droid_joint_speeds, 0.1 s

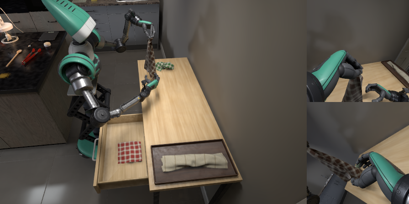R joints 35 54 -57 106 -7 18 153, 471 -30 1038, -12 99 1, 99 12 -1, 50, tips 15 15 124, 21 80 125, 4 79 125, -13 80 122, -28 82 109. L joints 55 27 -12 120 57 -87 59, 487 77 1290, 16 -73 -67, -97 0 -23, 0, tips 15 -38 125, 21 -49 125, 5 -49 126, -13 -47 121, -28 -49 110. Torso joints 317. Base. Camera 354 -1139 1863, 9 71 -70, 99 -12 0

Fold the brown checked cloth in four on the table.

[0.00, 0.00, 0.00, 0.00, 0.00, 0.00, 0.00, 0.48, 0.000, 0.000, 0.000, 0.000, 0.000, 0.000, 0.000, 0.000, 0.000, 0.000, 0.000, 0.000, 0.000, 0.000, 0.000, 0.00, 0.00, 0.00, 0.00, 0.00, 0.00, 0.00, 1.00, 0.000, 0.000, 0.000, 0.000, 0.000, 0.000, 0.000, 0.000, 0.000, 0.000, 0.000, 0.000, 0.000, 0.000, 0.000, 0.000, 0.000, 0.000, 0.00]
